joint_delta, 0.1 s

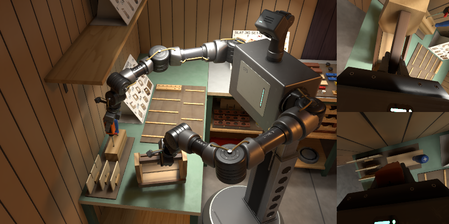R joints 93 14 -110 42 -69 0 149, 744 -298 246, 28 -16 -95, -48 -88 0, 42. L joints 87 17 -98 92 -53 -6 -29, 575 4 236, 19 -44 -88, -23 -89 39, 20. Torso joints 910. Base. Camera 822 851 1264, -25 -72 -65, -93 36 -3

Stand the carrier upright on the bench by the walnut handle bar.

R502502502507500496502490 L540382474458413470555481 B500500500
